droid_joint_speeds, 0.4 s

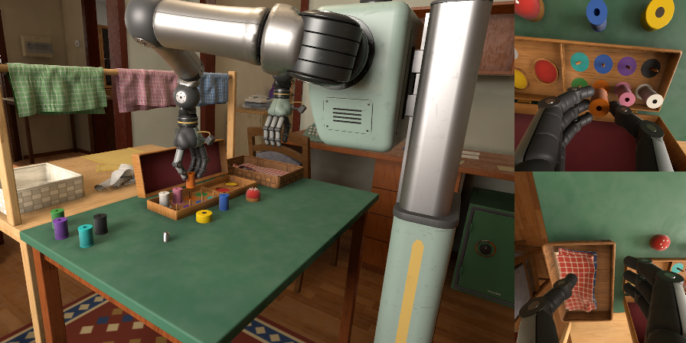R joints 124 56 -122 132 -76 12 73, 401 -269 170, -1 1 -100, 1 100 1, 69, tips 0 -44 145, 23 43 146, 0 43 147, -23 43 146. L joints 100 14 -111 89 -69 11 70, 545 41 89, 0 -4 -100, 9 100 -4, 25, tips 0 21 145, 23 -18 146, 0 -22 147, -23 -18 146. Torso joints 715. Base. Camera -148 809 389, 49 -83 -27, -85 -52 4

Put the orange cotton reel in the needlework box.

[0.00, 0.00, 0.00, 0.00, 0.00, 0.00, 0.00, 0.45, 0.000, 0.000, 0.000, 0.000, 0.000, 0.000, 0.000, 0.000, 0.000, 0.000, 0.000, 0.000, -0.01, -0.02, -0.02, -0.01, 0.00, -0.03, 0.01, 0.92, 0.000, -0.008, -0.003, 0.000, 0.004, -0.001, 0.000, 0.002, 0.001, 0.000, 0.004, -0.001, 0.000, 0.000, 0.000, 0.000]
